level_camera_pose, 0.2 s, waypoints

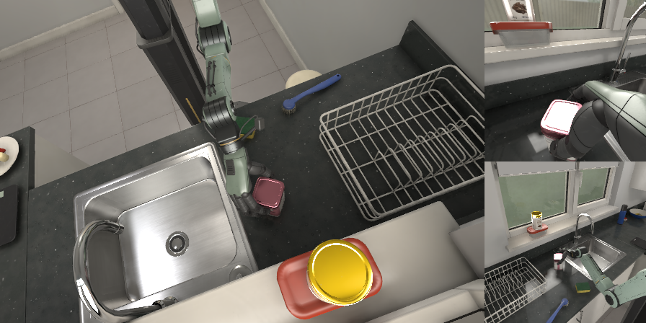R -50 727 223, 56 80 -20, -34 0 -94, 69, tips 20 11 149, 27 99 150, 5 100 150, -16 97 146. Camera 813, -15 90 41, 99 17 0
R487682306556580480466500406069t500500500i500500500m500500500r500500500

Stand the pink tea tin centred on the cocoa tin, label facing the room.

R487682306556580480466500406054t501518498i500490499m500494499r500498500
